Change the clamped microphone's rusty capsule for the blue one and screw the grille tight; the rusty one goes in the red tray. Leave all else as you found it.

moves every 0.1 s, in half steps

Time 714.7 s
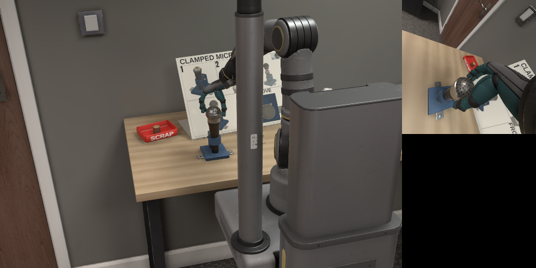C524 R502631592500600500417500555062t513502604i518576605m504577606e550555511

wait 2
Rt500502500i500499500m500499500
R500500500t500508500i500493500m500493500
Rt500512500i500489500m500488500
Rt500512500i500489500m500488500
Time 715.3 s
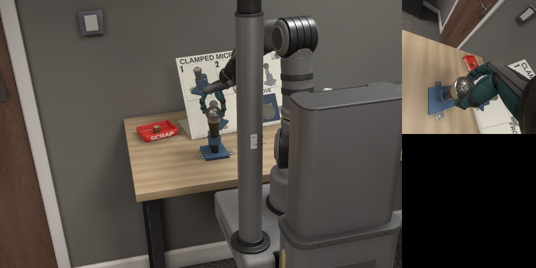C524 R502631592500600500417500555049t513508604i518570606m504570606e550555512

Rt500503500i499499500m500500499
Rt501516498i499492499m500498498
Rt502529494i499483497m500494498
Rt503533491i499479496m500491498
Rt504535490i499477495m500488498
Ri499476495
hold
R500500502500510500500m501488497
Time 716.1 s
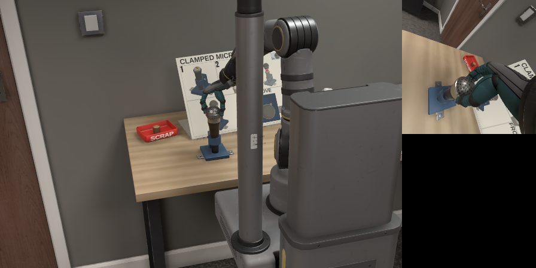C524 R503631592500600500417500555044t512511605i518568606m503567605e550555512

R500500502500520500500
R500500502500528500500
R500500502500532500500
R502500502500524500500t508534490i499479495m500489497
